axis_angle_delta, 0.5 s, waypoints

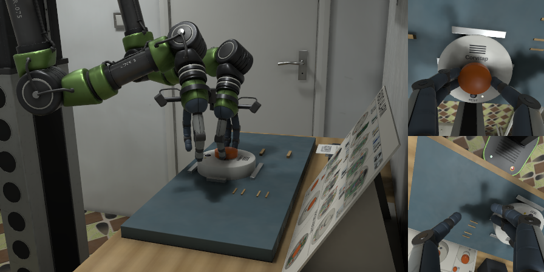R 466 -164 132, 0 0 -100, -51 86 0, 53, tips 0 -35 146, 12 35 147, -12 35 147. L 487 -5 81, -1 -1 -100, -1 -100 1, 50, tips 0 33 144, 12 -34 147, -12 -35 146. Base. Camera 798 -1022 431, -33 90 -28, 94 33 -3

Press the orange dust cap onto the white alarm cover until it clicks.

right position: 0.0 0.0 0.0; gripper: 5.3; thumb: 0.0 0.0 0.0; index: 0.0 0.0 0.0; middle: 0.0 0.0 0.0
left position: -0.1 0.1 -1.5; gripper: 3.6; thumb: 0.0 -2.9 -1.0; index: 0.0 2.5 -0.7; middle: 0.0 2.6 -0.7
base: 0.0 0.0 0.0
